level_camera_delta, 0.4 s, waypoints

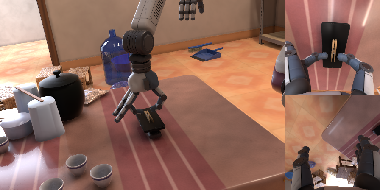R 186 176 1171, 0 100 0, -52 0 -85, 126, tips 0 -75 145, 23 74 147, 0 74 147, -23 74 147. L -34 425 837, 0 100 0, 98 0 22, 23, tips 0 22 129, 23 -101 131, 0 -19 130, -23 -101 131. Camera 901, -5 40 92, 99 11 0

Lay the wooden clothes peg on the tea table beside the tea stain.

R500500500 L499523500500500500502t500500500i500497498m500498501r500497498
